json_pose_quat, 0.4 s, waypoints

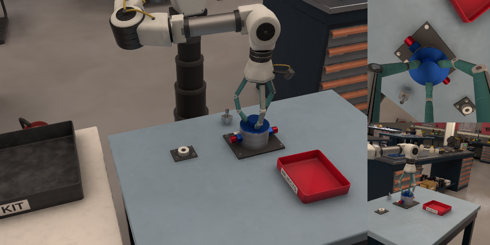R 589 -23 82, 0 0 -100, 26 -96 0, 36, tips 0 -24 198, 21 13 198, -21 13 198. Camera 1407 -541 730, -78 28 -56, 36 93 -4
{"arm": {"position": [0.589, -0.023, 0.082], "rotation": [0.002, 0.991, 0.132, 0.000], "gripper": 0.036, "thumb": [0.000, -0.024, 0.198], "index": [0.021, 0.013, 0.198], "middle": [-0.021, 0.013, 0.198]}}

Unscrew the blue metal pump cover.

{"arm": {"position": [0.588, -0.024, 0.083], "rotation": [-0.002, 0.977, 0.213, 0.000], "gripper": 0.021, "thumb": [0.000, 0.006, 0.187], "index": [-0.013, -0.010, 0.182], "middle": [0.015, -0.009, 0.182]}}
